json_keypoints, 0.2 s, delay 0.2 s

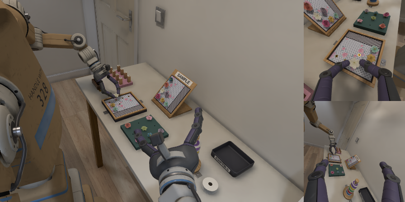R 350 -232 373, 35 93 -7, 86 -29 43, 126, tips 0 -74 146, 0 74 147. L 372 363 53, 42 -56 -71, -80 -60 0, 23, tips 0 20 146, 0 -19 146. Base. Camera 157 -562 718, 33 73 -60, 92 -38 5
{"right": {"points": [307.7, -344.4, 381.1, 287.1, -211.3, 341.1, 412.1, -253.2, 404.0], "thumb": [0.0, -74.4, 146.1], "index": [0.0, 73.6, 146.7]}, "left": {"points": [322.0, 430.1, 138.4, 354.7, 349.8, 52.8, 389.4, 375.6, 52.7], "thumb": [0.0, 20.5, 145.7], "index": [0.0, -19.3, 146.0]}, "base": [0.0, 0.0, 0.000]}

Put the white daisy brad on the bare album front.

{"right": {"points": [308.1, -344.6, 380.9, 287.5, -211.5, 340.9, 412.5, -253.4, 403.9]}, "left": {"points": [321.9, 429.8, 130.5, 360.6, 354.4, 44.4, 383.2, 371.3, 44.4], "thumb": [0.0, 18.0, 145.1], "index": [0.0, -16.1, 145.1]}, "base": [0.2, -0.1, 0.000]}
